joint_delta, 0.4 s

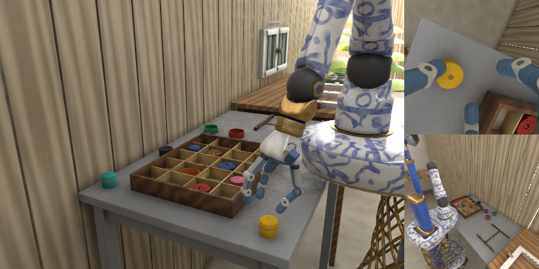R joints -71 26 -15 134 13 0 66, 305 332 92, 28 24 -93, 91 -36 18, 62, tips 0 -39 147, 34 19 147, -34 20 147. Torso joints 569. Base. Camera 278 988 458, 22 -92 -32, -97 -23 -2

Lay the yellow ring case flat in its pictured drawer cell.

R532536534500500461500500t500499500i500500500m500501500 B500500500
